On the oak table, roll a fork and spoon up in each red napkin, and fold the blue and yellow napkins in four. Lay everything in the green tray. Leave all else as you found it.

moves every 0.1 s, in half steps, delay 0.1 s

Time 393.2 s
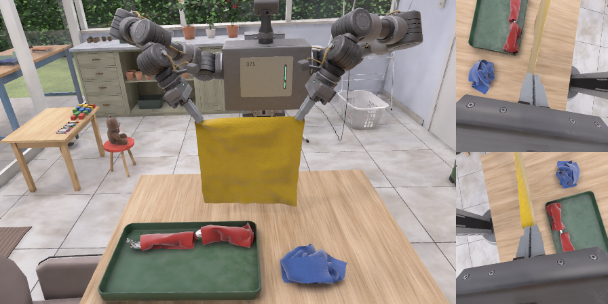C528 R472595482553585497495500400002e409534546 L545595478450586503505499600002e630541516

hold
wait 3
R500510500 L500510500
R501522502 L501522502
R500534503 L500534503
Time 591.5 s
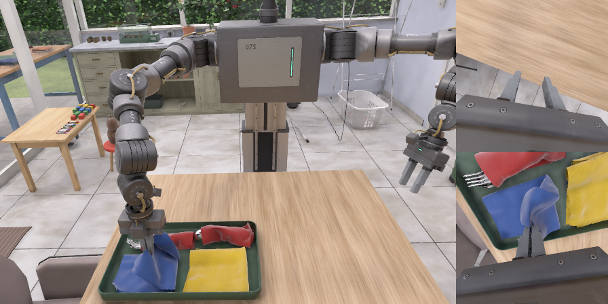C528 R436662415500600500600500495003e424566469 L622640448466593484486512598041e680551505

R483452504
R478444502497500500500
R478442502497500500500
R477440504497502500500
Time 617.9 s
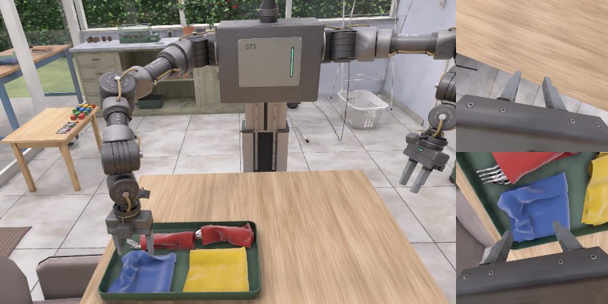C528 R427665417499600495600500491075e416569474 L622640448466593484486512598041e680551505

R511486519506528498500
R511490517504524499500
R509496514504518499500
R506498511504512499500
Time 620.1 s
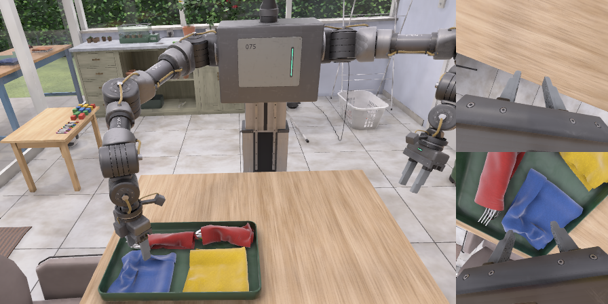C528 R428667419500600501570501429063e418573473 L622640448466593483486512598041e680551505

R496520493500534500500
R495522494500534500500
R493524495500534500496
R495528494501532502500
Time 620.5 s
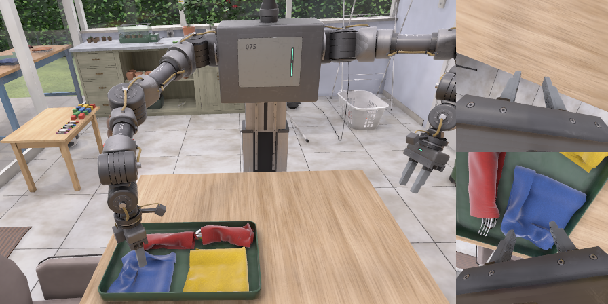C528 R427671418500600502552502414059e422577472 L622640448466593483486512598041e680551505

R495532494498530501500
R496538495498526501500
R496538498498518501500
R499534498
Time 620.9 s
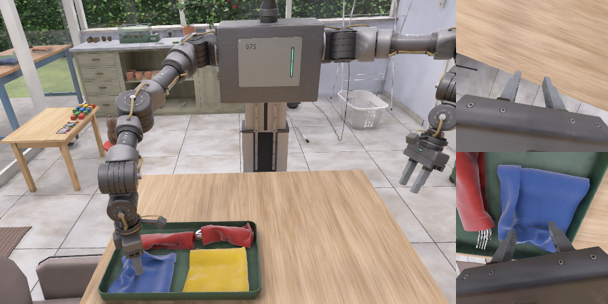C528 R426677417500600502534502406059e427582471 L623640448466593483486512598041e680551505

R499526498500502500500
R499518498
R502516499
R500518500
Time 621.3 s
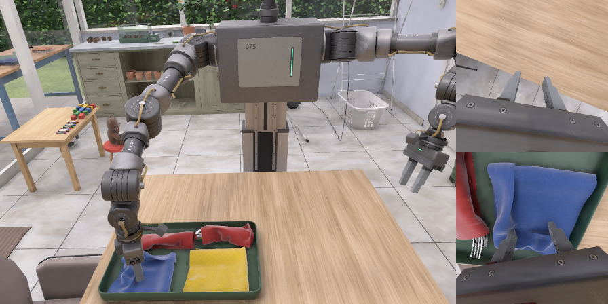C528 R426682417500600502532502405059e432586470 L622640448466593483486512598041e680551505

R500518500
R500514500
R500508500
R500504500
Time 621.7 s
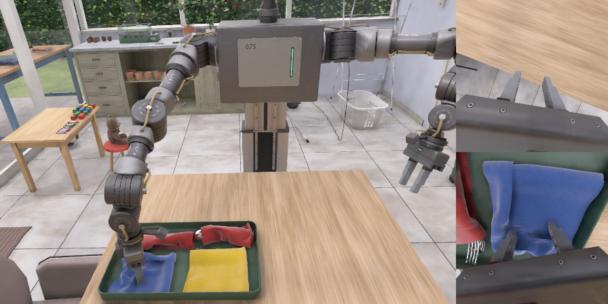C528 R426685417500600502532502405059e436589469 L622640448466593483486512598041e680551505

R500502500500500500497
hold
hold
R498502501
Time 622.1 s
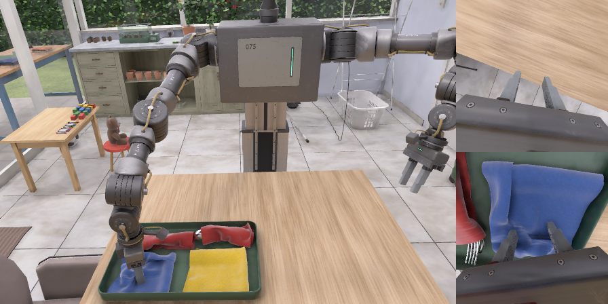C528 R426686417500600501532501405056e437589469 L622640448466593483486512598041e680551505

R498502501
hold
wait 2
R498502504501500502506
R497502505500500500511
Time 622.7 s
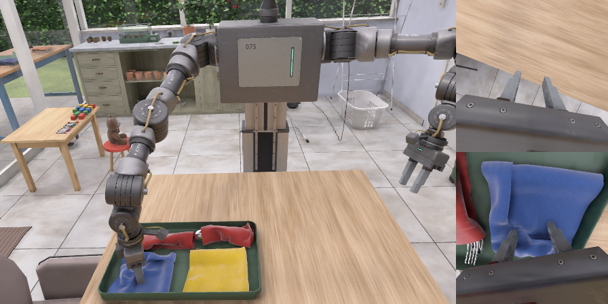C528 R426686417500600501532501405056e437589469 L623640448466593483486512598041e680551505

R498502507
R498502507500500500505
R496502508
R496502508503500500505
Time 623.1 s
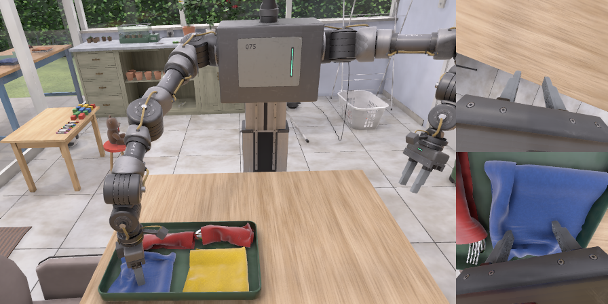C528 R426686418499600501532501405072e433588470 L622640448466593483486512598041e680551505

R498502507
R498502507
hold
R498502504500500500500
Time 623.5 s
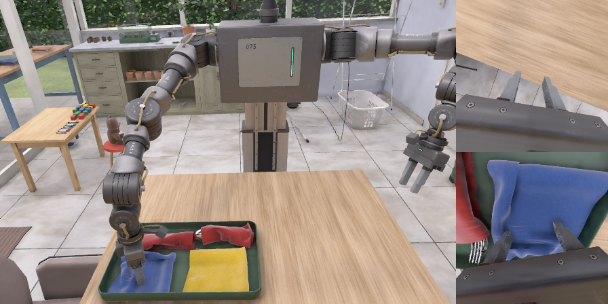C528 R425686419500600502532502405077e431588471 L623640448466593483486512598041e680551505

hold
hold
hold
R498492501
R498478501
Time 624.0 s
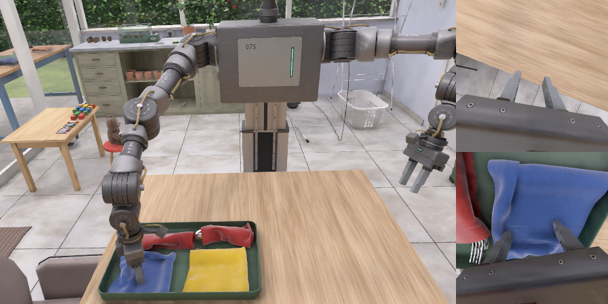C528 R425685419500600501532501405077e430588472 L623640448466593483486512598041e680551505

R498462501
R501452502
R503446503499500498500
R505444506497500497500
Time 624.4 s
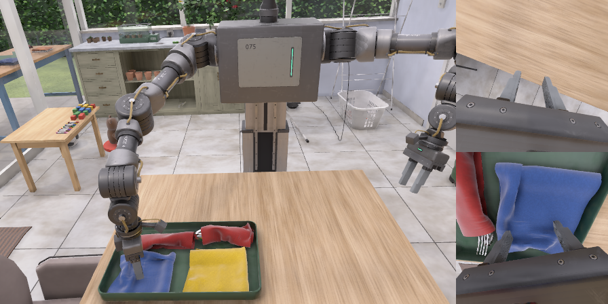C528 R425679419499600502532502405077e425584473 L622640448466593484486512598041e680551505

R508442509
R514442514497500497500
R517444517497500497500e457466520
R520444517496500495500e458460519
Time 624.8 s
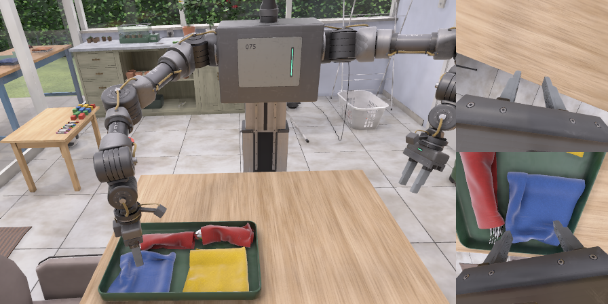C528 R427668421501600500532500405077e416578476 L622640448466593484486512598041e680551505

R520444517498502494500e464460519
R520444517496504493500e464458519
R521448516495506491500e467456517
R521448516495506491500e468456521
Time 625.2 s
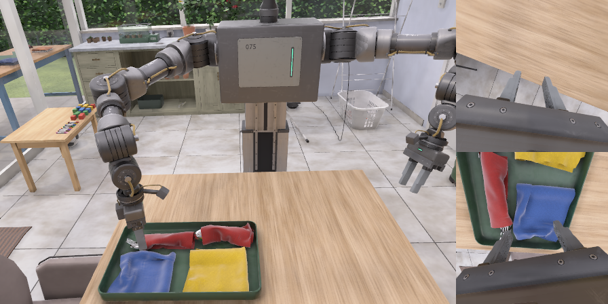C528 R431657424504600497531496405077e408570480 L622640448466593484486512598041e680551505

R520452515495506491500e473462520
R519460513496506493500e480462514
R516472510498504494500e488468510
R512480505499502496500e494476508
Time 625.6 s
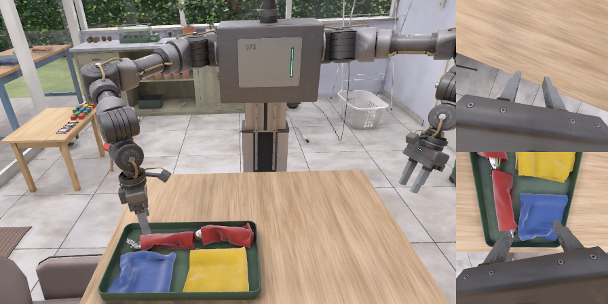C528 R435648427509599493526491404077e402562484 L622640448466593483486512598041e680551505

R505490503
hold
R500498500
hold
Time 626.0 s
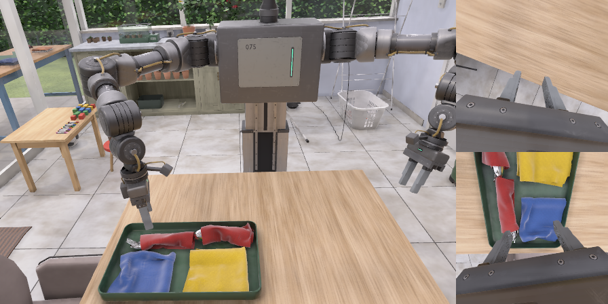C528 R436645428511599493525490404077e401559484 L622640448466593484486512598041e680551505

hold
R496490508497496500500
R496478517493490501500
R493466526488484505500
R491462533485478507500
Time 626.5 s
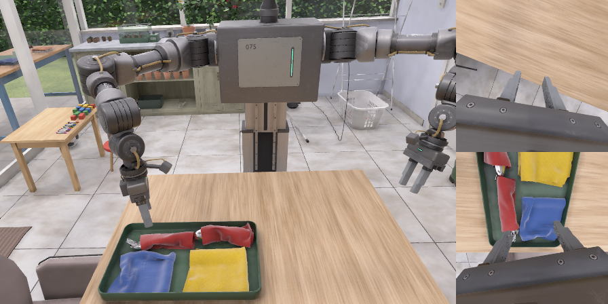C528 R436643429511599491528488405077e399558486 L623640448466593484486512598041e680551505

R489458540484476508500
R489458543482474507500
R489460543482472507500
R487464544484472508500
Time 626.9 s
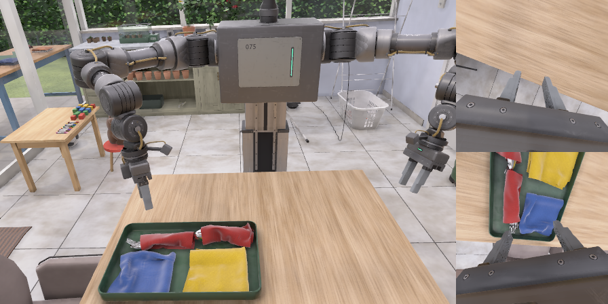C528 R434635437508598481543480412077e391554495 L622640448466593484486512598041e680551505

R489470546484474508500
R489472546485474510500
R490476547486474511500
R490476545485474513500
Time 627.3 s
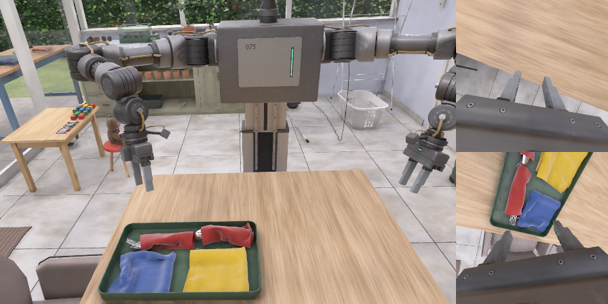C528 R431629445507596471560473425077e383552506 L622640448466593484486512598041e680551505

R490478547485474513500
R489480546486474511500
R492486543488476510500
R492490535489480509500
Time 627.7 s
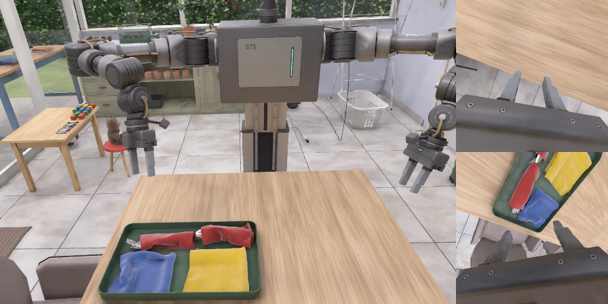C528 R429624455505593463575472440077e378552517 L622640448466593484486512598041e680551505

R495492528491484508500
R495494519494488505500
R499498511
hold
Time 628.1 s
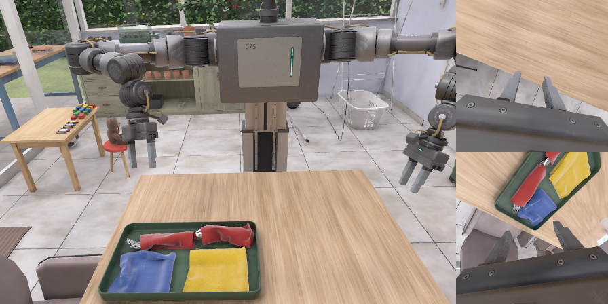C528 R428622461505590457583472451077e375553524 L622640448466593483486512598041e680551505

hold
hold
hold
hold
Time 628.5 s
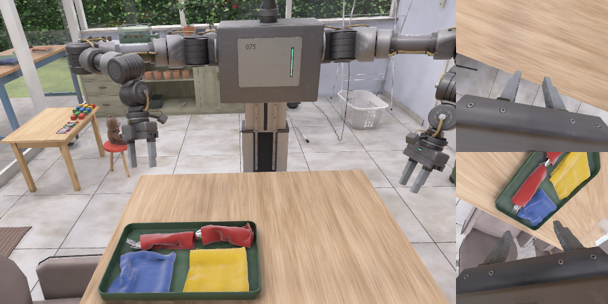C528 R428622461505590457583472452077e375553525 L622640448466593483486512598041e680551505

hold
hold
hold
hold
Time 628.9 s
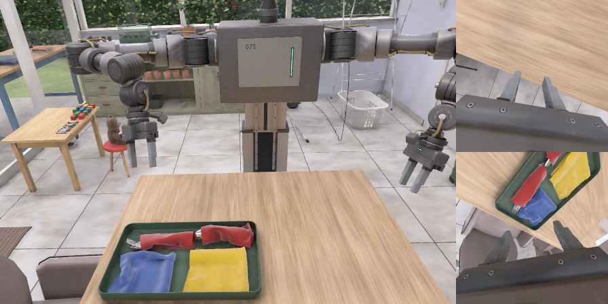C528 R428622461505590457583472452077e375553525 L622640448466593483486512598041e680551505

hold
hold
hold
hold
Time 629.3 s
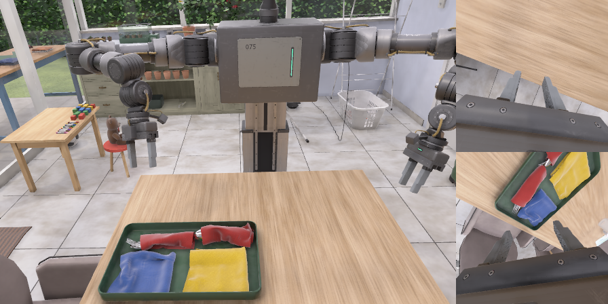C528 R428623461505590457583472452077e375553525 L622640448466593483486512598041e680551505

done
